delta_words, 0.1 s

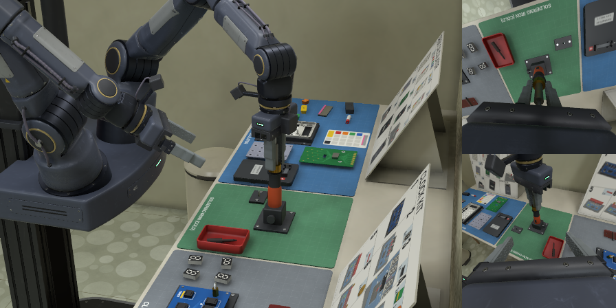R -94 667 1433, 79 59 16, 20 0 -98, 110. L 76 723 1478, 0 100 0, 57 0 82, 26. Base. Camera 1675, -1 43 90, 100 2 0

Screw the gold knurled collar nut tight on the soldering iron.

R right 0 L away 1 cw 29 close 26 B500500500
